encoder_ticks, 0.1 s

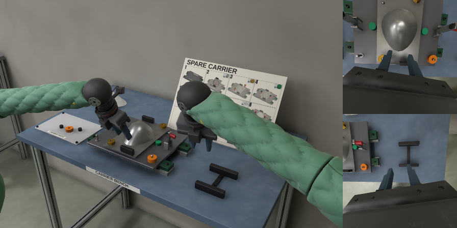R joints 106 39 -85 115 -94 87 62, 732 -63 174, 38 10 -92, 25 -97 0, 37. L joints 96 58 -81 121 -101 87 58, 728 246 108, 41 -4 -91, -10 -100 0, 42. Torso joints 470. Base. Camera 12 -466 726, 72 51 -48, 57 -82 -1
3251,2496,1075,3351,980,3033,2751,37,3137,2704,1131,3424,898,3042,2703,42,470,0,0,2048

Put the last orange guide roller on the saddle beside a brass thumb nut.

3251,2496,1075,3351,980,3033,2751,37,3124,2761,1140,3419,900,3033,2658,42,470,0,0,2048
